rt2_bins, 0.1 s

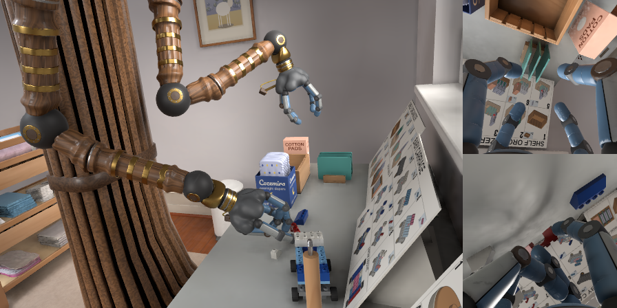R 527 -29 39, 73 35 -58, 53 25 81, 0, tips 0 33 118, 39 1 182, 0 -4 157, -40 1 184. L 498 419 266, 28 14 -95, -88 42 -20, 80, tips 0 50 179, 50 0 179, 0 -50 179, -50 0 179. Camera 752 -835 526, -40 87 -29, 92 38 -13

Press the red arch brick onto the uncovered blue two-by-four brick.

0 128 129 125 129 126 128 255 128 128 128 128 128 128 128 128 128 128 128 128 128 128 128 128 128 128 151 128 128 128 128 128 128 128 128 128 128 128 128
